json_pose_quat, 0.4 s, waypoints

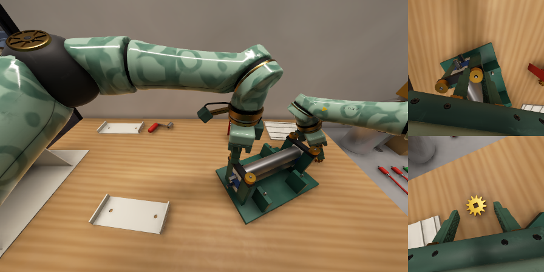R 561 -432 52, -10 -57 -81, -98 18 0, 66. L 443 -81 155, -1 0 -100, 98 -20 -1, 23. Base. Head 1 42. Camera 199 0 446, 74 1 -67, 1 -100 0
{"right": {"position": [0.561, -0.432, 0.052], "rotation": [0.234, 0.611, -0.730, 0.196], "gripper": 0.066}, "left": {"position": [0.443, -0.081, 0.155], "rotation": [0.002, -0.774, -0.633, 0.004], "gripper": 0.023}, "base": [0.000, 0.000, 0.000], "head": [0.012, 0.737]}

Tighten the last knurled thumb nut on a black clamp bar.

{"right": {"position": [0.561, -0.431, 0.053], "rotation": [0.233, 0.608, -0.733, 0.196]}, "left": {"position": [0.444, -0.081, 0.155], "rotation": [0.000, -0.981, -0.196, 0.006], "gripper": 0.014}, "base": [0.000, 0.000, -0.001], "head": [0.001, 0.738]}
